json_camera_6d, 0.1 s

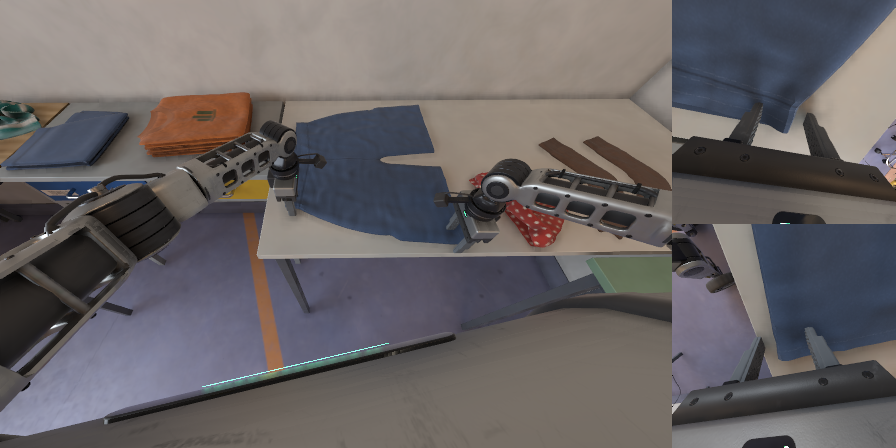R 304 35 589, 0 54 84, -1 -84 54, 56. L -120 -61 650, -1 54 84, 1 84 -54, 57. Base. Head -12 57. Camera 1329, 0 -54 -84
{"right": {"position": [0.304, 0.035, 0.589], "rotation": [-1.000, 0.013, -0.006, -0.014, -0.842, 0.539], "gripper": 0.056}, "left": {"position": [-0.120, -0.061, 0.650], "rotation": [1.000, -0.008, 0.012, 0.013, 0.842, -0.540], "gripper": 0.057}, "base": [0.000, 0.000, 0.000], "head": [-0.201, 1.000]}

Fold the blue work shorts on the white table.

{"right": {"position": [0.304, 0.036, 0.591], "rotation": [-1.000, 0.013, -0.006, -0.014, -0.841, 0.541], "gripper": 0.056}, "left": {"position": [-0.120, -0.058, 0.652], "rotation": [1.000, -0.009, 0.012, 0.014, 0.840, -0.542], "gripper": 0.057}, "base": [0.000, 0.000, 0.000], "head": [-0.201, 1.000]}
